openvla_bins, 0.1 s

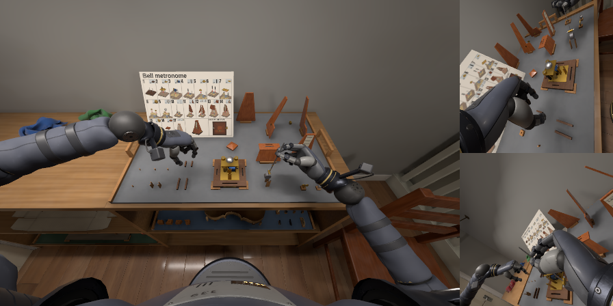R 157 1 494, -99 -11 -10, 2 -81 59, 0, tips 15 41 124, 24 53 125, 7 51 125, -10 43 56, -22 42 51. L -151 20 562, 0 65 76, -76 50 -42, 22, tips 15 -21 125, 15 -73 126, 6 -44 74, -10 -40 66, -22 -39 60. Base. Head 0 50. Camera 1410, 0 -64 -77

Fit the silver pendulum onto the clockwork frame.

112 125 128 129 131 127 0 128 128 128 128 128 128 128 128 128 128 128 128 128 128 128 128 128 128 128 128 128 58 128 128 128 128 128 128 128 128 128 128 128 128 128 128 128 128 128 128 128 128
